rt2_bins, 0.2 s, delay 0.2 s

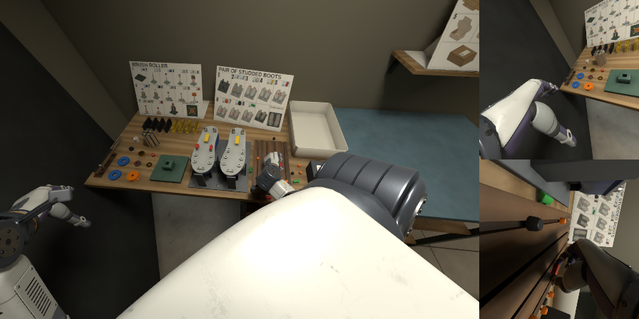R 319 -474 21, -22 -74 -64, 96 -29 0, 13, tips 15 27 124, 15 68 125, 6 43 74, -10 40 66, -21 39 59. L 497 198 253, 18 -9 -98, -98 -8 -18, 96, tips 15 12 123, 21 -106 124, 4 -106 125, -13 -107 122, -28 -104 102. Base. Head -40 54. Camera 106 -46 672, 45 -37 -81, -64 -77 0

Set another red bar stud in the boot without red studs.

0 128 128 128 128 128 128 255 129 137 126 130 120 126 128 128 125 128 128 126 128 128 126 128 128 128 128 128 128 0 128 128 128 128 128 128 128 128 128 128 128 128 128 128 128 128 128 128 128 128
